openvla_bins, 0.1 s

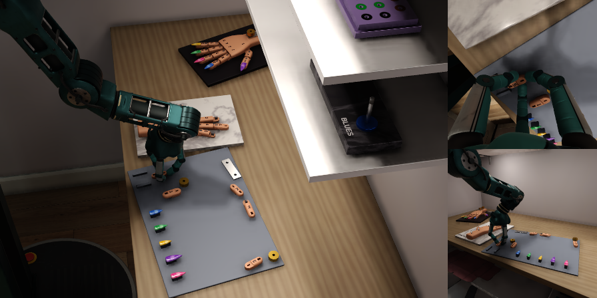R -161 62 1840, -8 71 70, 74 51 -44, 15, tips 0 -16 152, 12 7 152, -14 8 152. Base. Camera 1389, 0 -70 -72

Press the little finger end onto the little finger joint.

128 128 128 128 128 128 1 128 128 128 128 128 128 128 128 128 128 128 128
